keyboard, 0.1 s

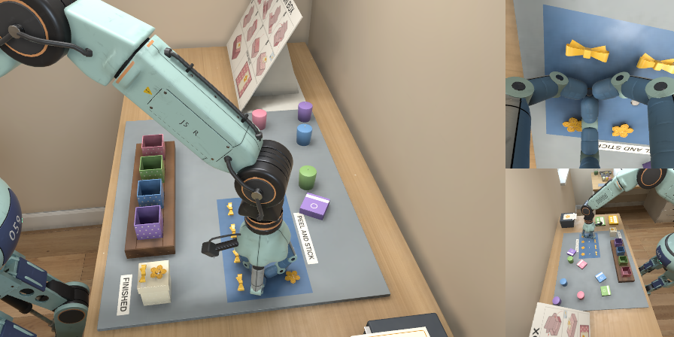R 23 665 462, 1 100 0, 21 0 98, 7, tips 0 -12 132, 10 6 132, -10 6 132. Base. Camera 673, 1 66 75, 100 -1 0

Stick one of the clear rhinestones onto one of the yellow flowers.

> x7
